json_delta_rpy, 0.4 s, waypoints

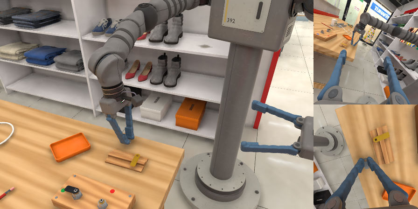R 700 -90 27, -3 17 -98, 98 19 0, 10. L 543 234 145, 21 -98 -7, -92 -22 32, 124. Camera 1078 357 538, -64 -54 -55, -64 77 -1

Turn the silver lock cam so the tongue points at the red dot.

{"right": {"position": {"x": 25.8, "y": 1.2, "z": 12.7}, "rotation": {"roll": 3.2, "pitch": -0.7, "yaw": -18.3}, "grip": 0.07}, "left": {"position": {"x": 0.3, "y": -0.2, "z": -0.1}}}
